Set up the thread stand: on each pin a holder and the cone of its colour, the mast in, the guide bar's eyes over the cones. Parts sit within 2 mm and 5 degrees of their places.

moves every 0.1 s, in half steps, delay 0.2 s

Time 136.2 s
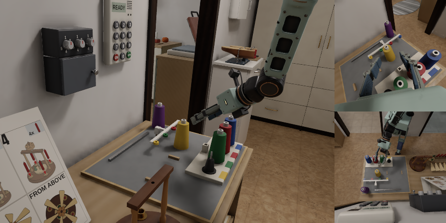C521 R535583465452566558576499564066e568463376

R482518516
R489512507500498500500
hold
hold
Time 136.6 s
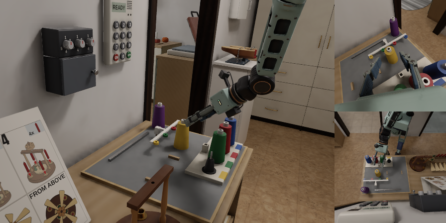C521 R530587470448568551570499572066e567466387

hold
hold
R490512510
R478528524498500499500
R468542533
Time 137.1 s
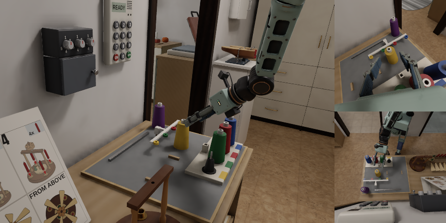C521 R530587470448568551570499572066e566467387

R463548537
R469538529501500498500
R479526519
R490512510
